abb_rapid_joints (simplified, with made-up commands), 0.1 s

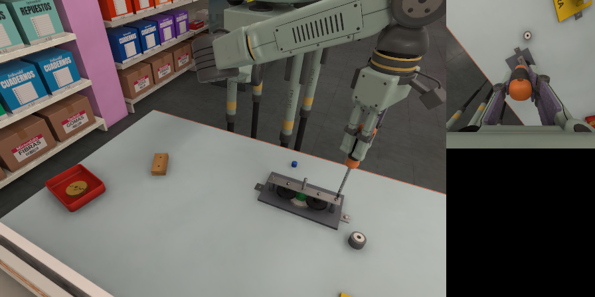R joints -12 112 -70 78 -71 112 28, 531 429 216, 0 0 -100, 94 -34 0, 29. Torso joints 598. Base. Camera 1002 440 520, -64 -45 -63, -57 82 0
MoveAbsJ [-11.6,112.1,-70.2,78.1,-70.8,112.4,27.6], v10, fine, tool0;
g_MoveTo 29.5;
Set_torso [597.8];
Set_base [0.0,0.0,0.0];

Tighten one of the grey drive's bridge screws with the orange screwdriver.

MoveAbsJ [-11.6,112.2,-70.1,78.2,-70.5,112.4,-2.7], v20, fine, tool0;
g_MoveTo 0.0;
Set_base [-0.1,0.0,0.0];
